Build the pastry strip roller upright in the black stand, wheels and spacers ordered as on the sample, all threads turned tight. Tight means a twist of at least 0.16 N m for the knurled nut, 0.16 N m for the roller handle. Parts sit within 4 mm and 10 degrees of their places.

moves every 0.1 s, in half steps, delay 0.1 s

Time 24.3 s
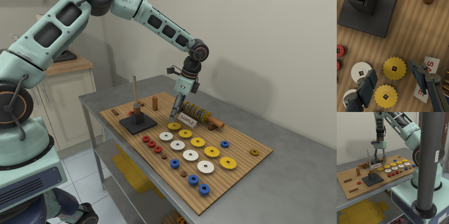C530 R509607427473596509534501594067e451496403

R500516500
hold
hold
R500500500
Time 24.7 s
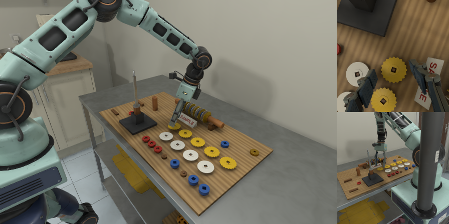C530 R509611427470595510532500595067e455500403

hold
R500504500
R500512500500498500500
R500522500
R502528501
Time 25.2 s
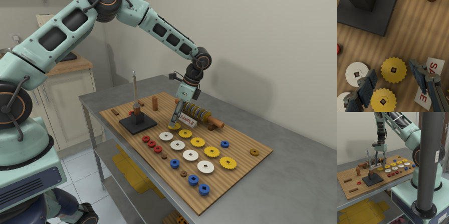C530 R509613427470595510532500595067e456501403

R503528499
R500522500
R500514500
R500506500
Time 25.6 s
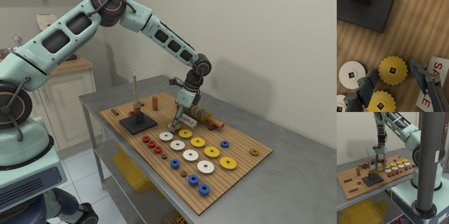C530 R509618427470595510532500595067e457503404

hold
hold
R499500502500498500482
hold
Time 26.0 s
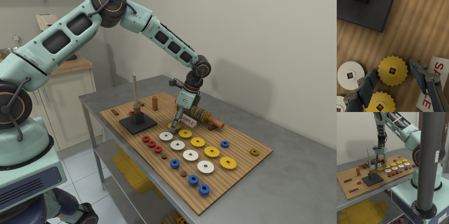C530 R509618427470595510531500595067e458504404

R500500500
hold
hold
hold
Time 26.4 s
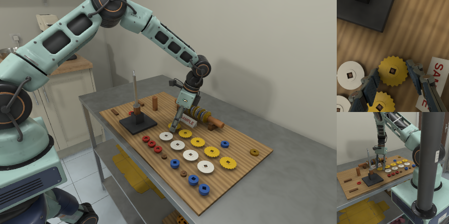C530 R509618427470595509531500595055e458504404

R500500500500500500492
hold
hold
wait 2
R500488500
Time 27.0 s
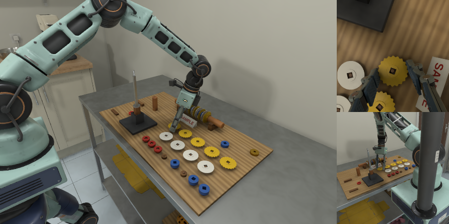C530 R509618427470595509531500595055e458504404

R497474501
R488456502e478476500
R480438503
R470424505
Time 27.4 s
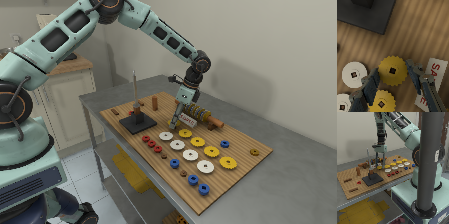C530 R507611428470595510531500595055e453498403

R463416507
R460410508
R460410508
R458410509
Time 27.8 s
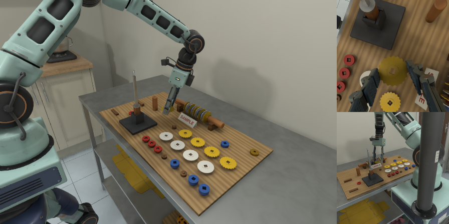C530 R501595429471595510531500595055e445489400

R458412507
R458412507
R458412507e456466476
R458410509
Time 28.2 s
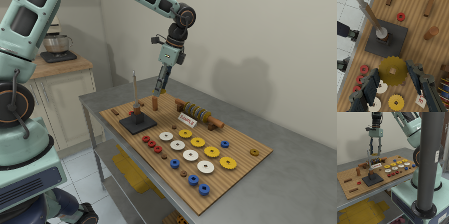C530 R492575431471595510531500595055e435478393

R457412511
R451424509
R442440509
R436470513
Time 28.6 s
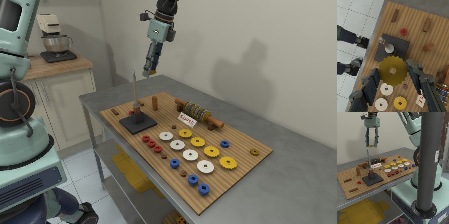C530 R480555433471595510531500595055e423470385

R436494513
R453506509
R472508506
R486506503
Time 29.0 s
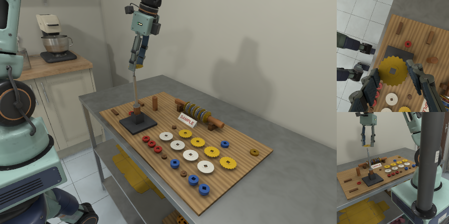C530 R468553436470595509530500595055e418467380

hold
hold
hold
R500508500500498500500
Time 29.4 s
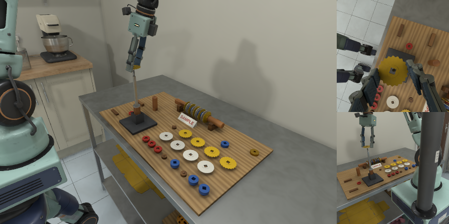C530 R467554436470595509531500595055e418466380

R499518502
R499526502
R500530500
R501532498
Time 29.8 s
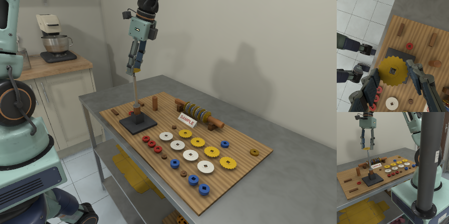C530 R467559436470595509530500595055e419467382

R502532501
R502542501
R500552500
R500566500
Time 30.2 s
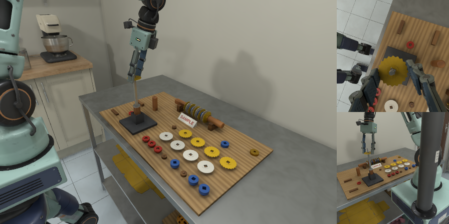C530 R467568436470595509530501595055e420469385

R500574500
R500578500e510520534
R500578500e511522537
R500572500
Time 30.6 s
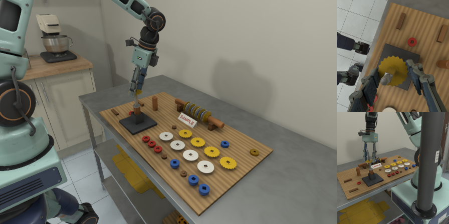C530 R467585436470595509530501595055e423473392

R500560500
R500542500
R498526499
hold
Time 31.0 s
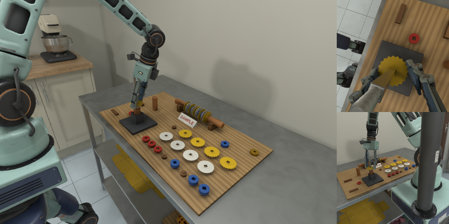C530 R467595436470595509530501595055e425476396

R500502500500500500512
hold
hold
hold
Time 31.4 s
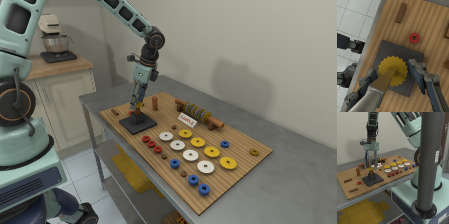C530 R467596436470595509530500595067e426476396

hold
hold
R503490499
R508480497
R530480490
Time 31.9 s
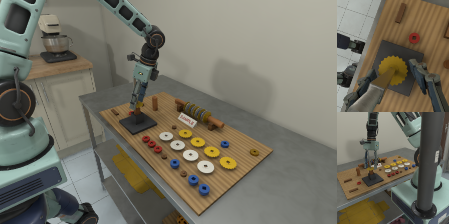C530 R468594436470595509530500595067e425476396

R552486484
R559482476
R556468467500500500474
R533448455
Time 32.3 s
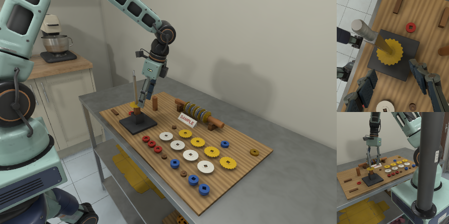C530 R480588430470595509530500595067e431477394

R510430448500502500500
R497414443500504500500
R493414441500504500500
R493414443
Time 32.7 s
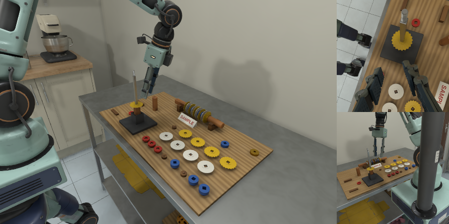C530 R481574420470595510532500595041e427471385

R495414442499502502500
R495432448499502502500
R496458455497504501500
R496498468
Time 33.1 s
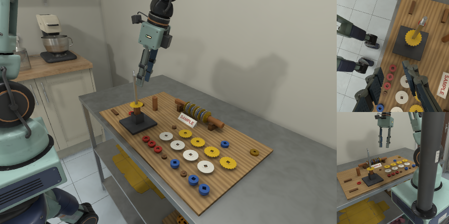C530 R479557408471595511534499594041e421465372

R497536481499502502500
R499574491500502500500e512510529
R501596498500504500500
R499604502
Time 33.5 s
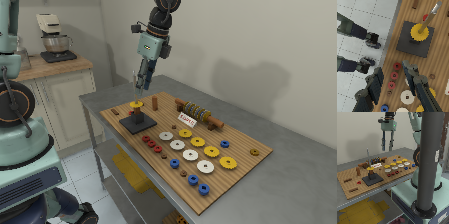C530 R479568404470595511536500593041e422465372

R502604501498502499500
R500606500499504497500
R500602500501504498500
R500596500
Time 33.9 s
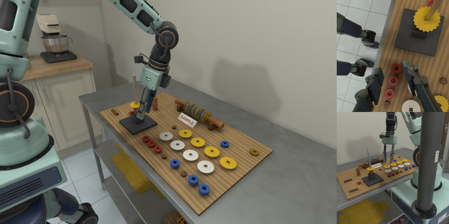C530 R479591404471595511538501592041e429470383

R502586501501502498500
R500562500
R500536500500502500500
R500516500
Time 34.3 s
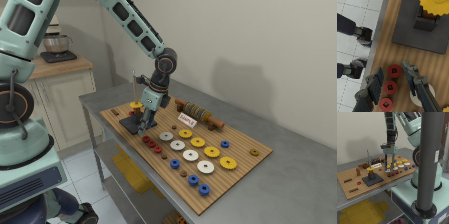C530 R479608404471595512539501592041e437477390

R500504500
hold
hold
R500508500
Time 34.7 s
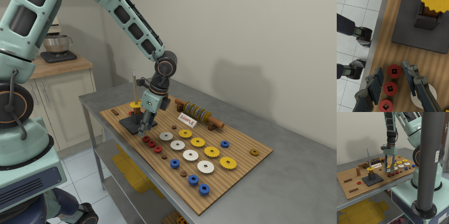C530 R479609404471595512540501592041e439478391

R500516500
R501524498
R501528498501502498500
R500526500
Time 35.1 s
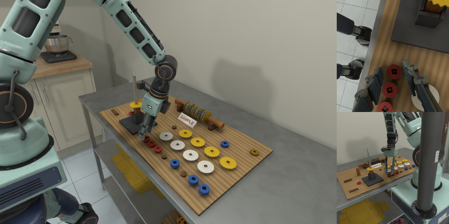C530 R479614404471595512540500592041e441480393

R500518500
R502510501
hold
hold
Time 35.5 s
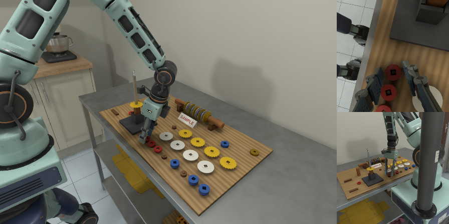C530 R479616404471595512540500591041e442482393

R500500500500500500482
hold
hold
hold
hold
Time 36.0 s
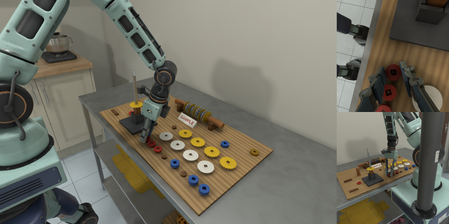C530 R479616404471595512540500591031e442482393

hold
R500500500500500500490
hold
hold
hold
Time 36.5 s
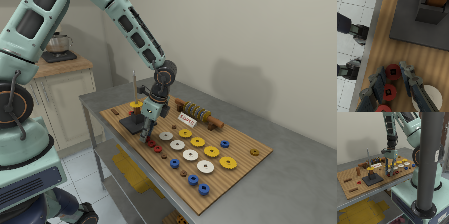C530 R479616404471595512540500591030e442482393

hold
R500486500
R499470502e480486496
R496448509500504500500
R490430520499506502500
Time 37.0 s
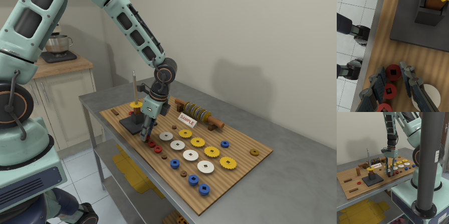C530 R479612404472595513541500591030e438479392

R487412527500508500500
R487404533500510500500
R486402535499510502500
R486402535499512502500
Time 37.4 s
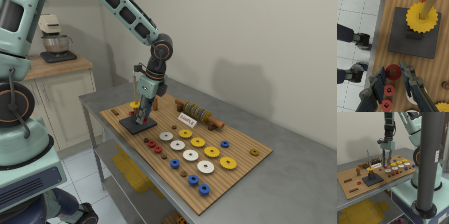C530 R476592411473595514547500588030e427470384

R485398537500512500500
R485398537500512500500
R486402535499510502500
R487402538501510503500
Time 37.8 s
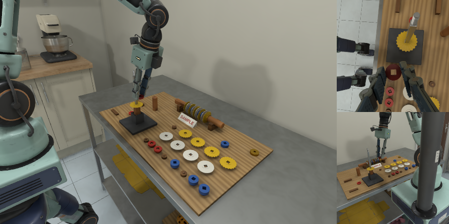C530 R473573418475595516554500584030e419465376

R485408537501512503500
R484420539500512500500
R481452546500510500500
R479482552502508501500
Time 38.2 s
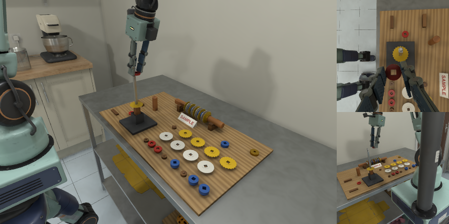C530 R470553426476595518561500579030e415462369

R484504545501506503500
R489510532500504500500
R493508517
hold
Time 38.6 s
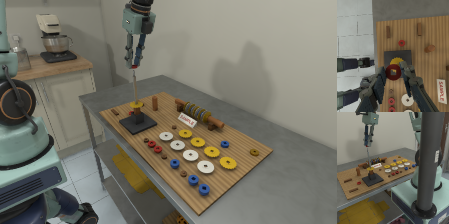C530 R467552436476595519565500576030e414463371

hold
hold
R500510500502496501500e498504510
R500522500502494501500
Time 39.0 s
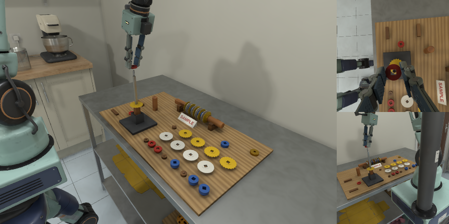C530 R466552436476595520564500576030e414463372

R500530500
R503534499
R501536498501500498500
R500540500
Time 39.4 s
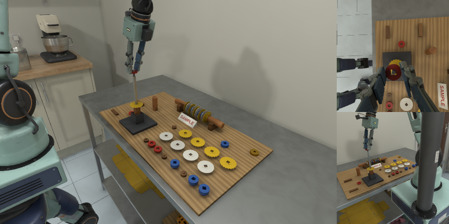C530 R467558436476595520563500578030e414464374

R500554500
R500572500
R500584500
R500584500
